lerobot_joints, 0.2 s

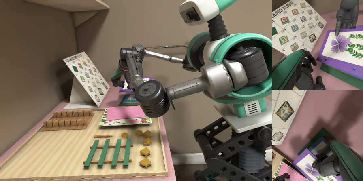R joints 12 70 21 97 107 -96 98, 472 -377 102, 10 95 -30, 12 -31 -94, 0, tips 16 39 124, 21 51 126, 3 48 125, -12 46 121, -27 47 108. L joints 85 -1 -64 87 54 -76 36, 492 -215 96, -14 -14 -98, -70 71 -1, 18, tips 17 -24 106, 17 -71 108, 6 -43 74, -10 -40 66, -21 -39 59. Torso joints 134. Base. Camera 375 896 385, 6 -96 -26, -100 -4 -7
{"right_j1.pos": 11.6, "right_j2.pos": 70.2, "right_j3.pos": 20.9, "right_j4.pos": 97.1, "right_j5.pos": 106.7, "right_j6.pos": -95.6, "right_j7.pos": 98.0, "right_grip.pos": 0, "right_thumb_x.pos": 16.2, "right_thumb_y.pos": 39.5, "right_thumb_z.pos": 123.9, "right_index_x.pos": 21.0, "right_index_y.pos": 50.7, "right_index_z.pos": 125.8, "right_middle_x.pos": 2.6, "right_middle_y.pos": 48.1, "right_middle_z.pos": 125.3, "right_ring_x.pos": -11.7, "right_ring_y.pos": 45.9, "right_ring_z.pos": 120.9, "right_little_x.pos": -27.2, "right_little_y.pos": 47.3, "right_little_z.pos": 108.4, "left_j1.pos": 85.1, "left_j2.pos": -0.6, "left_j3.pos": -64.0, "left_j4.pos": 87.3, "left_j5.pos": 54.3, "left_j6.pos": -76.2, "left_j7.pos": 35.6, "left_grip.pos": 19, "left_thumb_x.pos": 16.9, "left_thumb_y.pos": -23.8, "left_thumb_z.pos": 106.1, "left_index_x.pos": 16.8, "left_index_y.pos": -70.6, "left_index_z.pos": 107.5, "left_middle_x.pos": 6.3, "left_middle_y.pos": -43.4, "left_middle_z.pos": 73.7, "left_ring_x.pos": -9.6, "left_ring_y.pos": -40.0, "left_ring_z.pos": 65.5, "left_little_x.pos": -21.4, "left_little_y.pos": -39.2, "left_little_z.pos": 59.3, "t1.pos": 134.0, "forward.pos": 0.0, "left.pos": 0.0, "turn_left.pos": 0.0}

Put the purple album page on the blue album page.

{"right_j1.pos": 6.1, "right_j2.pos": 66.3, "right_j3.pos": 28.2, "right_j4.pos": 92.6, "right_j5.pos": 104.9, "right_j6.pos": -100.4, "right_j7.pos": 89.7, "right_grip.pos": 0, "right_thumb_x.pos": 19.3, "right_thumb_y.pos": 77.6, "right_thumb_z.pos": 101.8, "right_index_x.pos": 18.2, "right_index_y.pos": 24.6, "right_index_z.pos": 111.7, "right_middle_x.pos": 4.5, "right_middle_y.pos": 40.5, "right_middle_z.pos": 121.2, "right_ring_x.pos": -10.9, "right_ring_y.pos": 41.3, "right_ring_z.pos": 118.4, "right_little_x.pos": -26.6, "right_little_y.pos": 47.0, "right_little_z.pos": 108.5, "left_j1.pos": 85.2, "left_j2.pos": -0.5, "left_j3.pos": -63.9, "left_j4.pos": 87.5, "left_j5.pos": 54.3, "left_j6.pos": -76.3, "left_j7.pos": 35.7, "left_grip.pos": 19, "left_thumb_x.pos": 16.8, "left_thumb_y.pos": -23.3, "left_thumb_z.pos": 106.1, "left_index_x.pos": 17.1, "left_index_y.pos": -71.2, "left_index_z.pos": 107.6, "left_middle_x.pos": 6.3, "left_middle_y.pos": -43.4, "left_middle_z.pos": 73.0, "left_ring_x.pos": -9.6, "left_ring_y.pos": -39.7, "left_ring_z.pos": 65.2, "left_little_x.pos": -21.2, "left_little_y.pos": -39.1, "left_little_z.pos": 59.5, "t1.pos": 133.7, "forward.pos": 0.0, "left.pos": -0.1, "turn_left.pos": 0.0}
